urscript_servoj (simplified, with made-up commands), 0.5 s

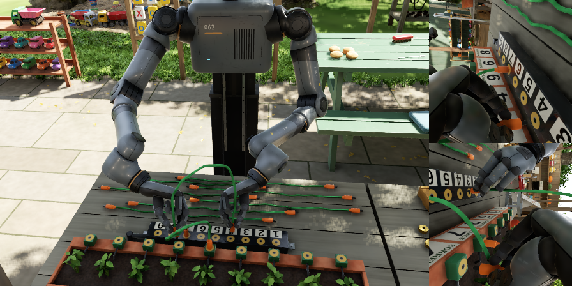R joints 35 32 -26 76 91 -57 -115, 684 -113 164, 66 31 -69, -36 93 8, 4, tips 16 34 124, 24 55 125, 6 53 125, -14 43 56. L joints 10 18 -33 97 39 -40 -77, 589 32 87, 70 -6 -71, 3 100 -5, 4, tips 16 -34 124, 24 -57 125, 6 -53 125, -14 -42 57. Torso joints 755. Base. Camera 1343 85 879, -82 -10 -56, -10 99 -4
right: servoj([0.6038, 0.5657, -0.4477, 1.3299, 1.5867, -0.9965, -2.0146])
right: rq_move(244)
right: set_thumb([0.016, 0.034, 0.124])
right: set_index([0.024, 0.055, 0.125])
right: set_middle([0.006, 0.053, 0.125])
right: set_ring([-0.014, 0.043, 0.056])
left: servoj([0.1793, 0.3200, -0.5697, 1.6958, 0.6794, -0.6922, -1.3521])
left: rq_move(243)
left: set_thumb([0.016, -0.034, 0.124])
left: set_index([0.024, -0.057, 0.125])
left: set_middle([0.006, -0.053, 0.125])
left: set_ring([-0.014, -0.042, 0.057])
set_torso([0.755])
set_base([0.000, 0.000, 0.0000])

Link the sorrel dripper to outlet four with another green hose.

right: servoj([0.6108, 0.5468, -0.4520, 1.2938, 1.5868, -0.9905, -2.0398])
right: rq_move(255)
right: set_thumb([0.020, 0.061, 0.112])
right: set_index([0.023, 0.040, 0.119])
right: set_middle([0.006, 0.041, 0.118])
right: set_ring([-0.013, 0.043, 0.056])
left: servoj([0.1946, 0.3078, -0.5795, 1.6541, 0.6841, -0.6696, -1.3632])
left: rq_move(255)
left: set_thumb([0.019, -0.054, 0.117])
left: set_index([0.023, -0.047, 0.121])
left: set_middle([0.006, -0.045, 0.120])
left: set_ring([-0.013, -0.042, 0.057])
set_base([0.000, 0.000, -0.0003])
